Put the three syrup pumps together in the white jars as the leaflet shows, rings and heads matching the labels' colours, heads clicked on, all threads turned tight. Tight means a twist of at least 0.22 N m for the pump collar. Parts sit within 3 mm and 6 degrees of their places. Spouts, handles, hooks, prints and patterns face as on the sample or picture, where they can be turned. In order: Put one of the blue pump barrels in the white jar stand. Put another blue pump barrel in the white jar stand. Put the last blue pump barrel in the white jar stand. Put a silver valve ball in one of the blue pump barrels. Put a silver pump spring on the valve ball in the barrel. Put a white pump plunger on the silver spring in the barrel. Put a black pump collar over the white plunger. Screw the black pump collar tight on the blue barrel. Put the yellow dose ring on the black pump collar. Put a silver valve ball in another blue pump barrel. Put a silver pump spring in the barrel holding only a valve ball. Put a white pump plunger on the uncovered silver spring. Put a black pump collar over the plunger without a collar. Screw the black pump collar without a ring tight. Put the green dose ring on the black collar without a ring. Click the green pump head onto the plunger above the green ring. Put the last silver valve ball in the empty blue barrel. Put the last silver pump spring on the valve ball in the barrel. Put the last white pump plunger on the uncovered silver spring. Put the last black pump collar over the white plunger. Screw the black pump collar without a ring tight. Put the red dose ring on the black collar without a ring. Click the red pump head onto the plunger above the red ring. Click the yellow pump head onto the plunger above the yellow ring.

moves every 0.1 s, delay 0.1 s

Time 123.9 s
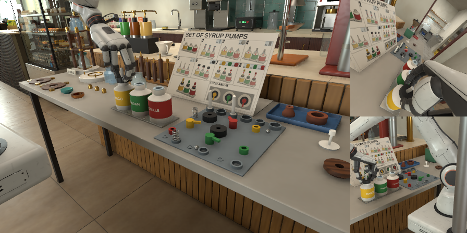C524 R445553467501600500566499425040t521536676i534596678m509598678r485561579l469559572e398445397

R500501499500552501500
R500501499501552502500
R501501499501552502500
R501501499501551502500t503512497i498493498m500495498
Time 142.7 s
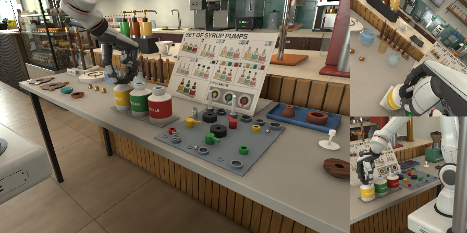C524 R445555466500600501563500578040t521536676i534598678m509597678r485561579l469559572e393429361

R499499499500511500500
R498499498500511500500
R499499499500513500500
R499499499500525500500
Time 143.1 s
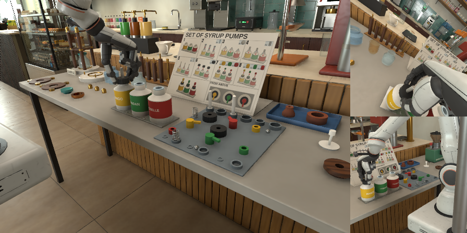C524 R445555466500600500577500564040t521536676i534598678m509597678r485561579l469559572e393430363

R499499499500539500500
R499499500499547500500
R499499500499549500500
R499499500499551500500
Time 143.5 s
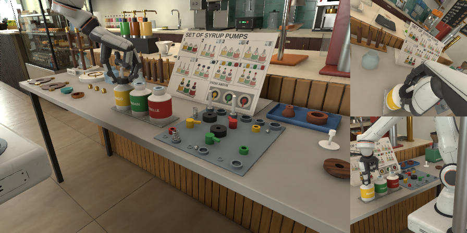C524 R445555466500600501596500526040t522535676i534598678m509596678r485561579l469559572e393432372

R499499500499551500500
R499499501499553500500
R500499501500552501500
R500499500500551501500
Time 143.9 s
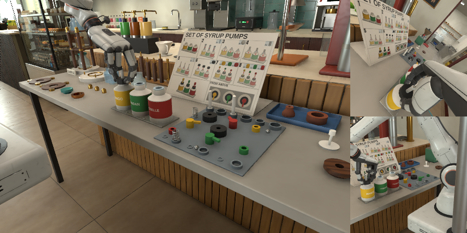C524 R445555467501600500582499442040t522535676i534597678m509596678r485561579l469559572e396441392

R501500500500552501500
R501500500500552501500
R501500500500553501500
R501500500501551501500
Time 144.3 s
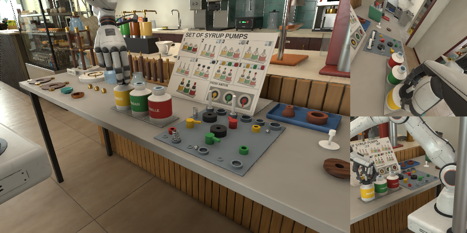C524 R445555467501600500516499401040t521535676i534597678m509596678r485561579l469559572e405455406

R501500499501552501500t502512497
R501499499501546501500t501506499i499496499m500496499
R502499499501538501500t499500500i500501500m500501500
R501499499501525501500t500499500
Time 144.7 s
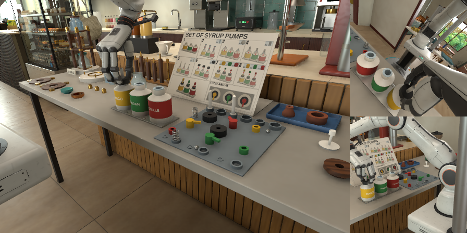C524 R445555467501600498444499417040t522535676i534597678m509596678r485561579l469559572e416462409

R501499499t500499500i500502500m500502500
Rt501498500i500502500m500502500
R500499499501500500500t501497500i500503500m500503500
R500499499501492500500t500496500i500504500m500505500r500499502l500499502
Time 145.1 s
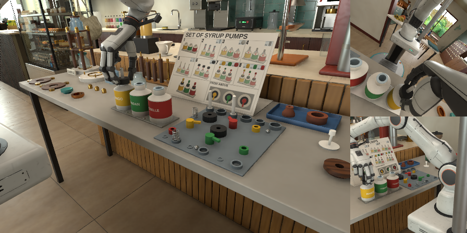C524 R445555467500600499428499431045t521533676i534600678m509599678r485561579l469559572e419461407

R500499499501479500500r501497509l501497507
R499499499500466500500m500502500r501498506l500498505
R499499499500454499500r500499504l501498508
R498499500500449499500r500500503l501499506
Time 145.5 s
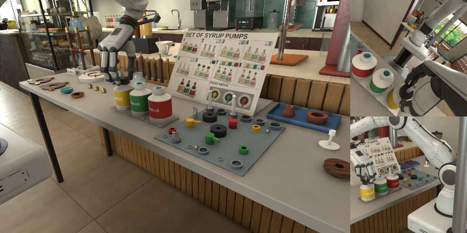C524 R445555467499600500444500417053t521529676i534604678m509604678r486558585l469557577e416461409

R498499500499448499500l501499505
R499499499499448499500r500500503
R500498498499447499500r500500503
R499497498500447499500r500500503
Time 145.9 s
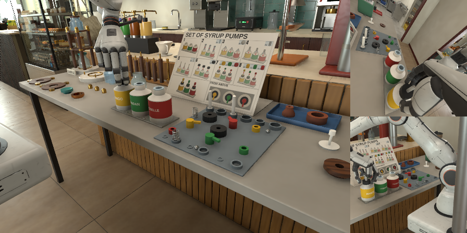C524 R445555467499600500526500403053t521529676i534604678m509604678r486558590l469555584e404453405

R499498499500448499500r500500503
R499498499500448499500r500499502
R500498498500448499500
R499498498501449499500
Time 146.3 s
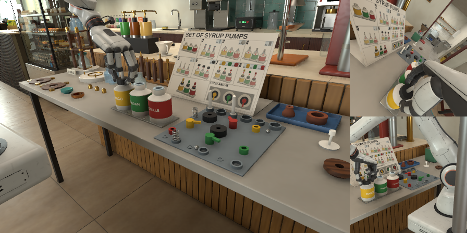C524 R444555467499600499582500443053t521529676i534604678m509604678r486558593l469555584e395440390

R499499498501450499500
R499499497501451499500
R500498497501451500500
R500498498502459500500
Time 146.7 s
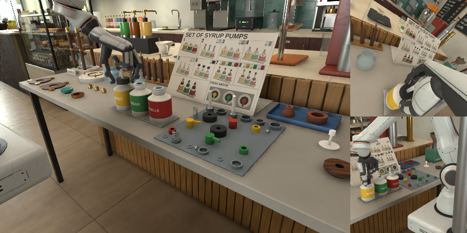C524 R444555467500600498599500517053t521529676i534604678m509604678r486557594l470555584e393432372

R500498498502473500500
R500498498501485500500
R500498499501489500500
R500499499501489501500
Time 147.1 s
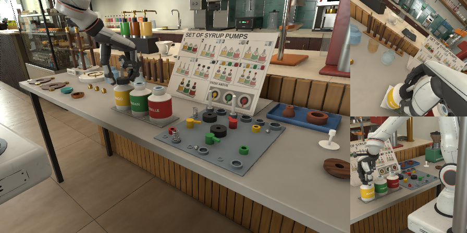C524 R444555466501600499575500566053t521529676i534604678m509604678r486557594l470555584e393430363

R501499499501490501500
R501499499501490500500
R500499499500489500500
R500499499500489500500
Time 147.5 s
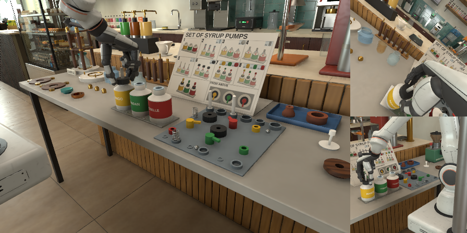C524 R444555466500600500565500576053t521529676i534604678m509604678r486557594l470555584e393429361

R501499499501489500500
R500500499501490500500
R500500499500491500500
R500500499500490501500
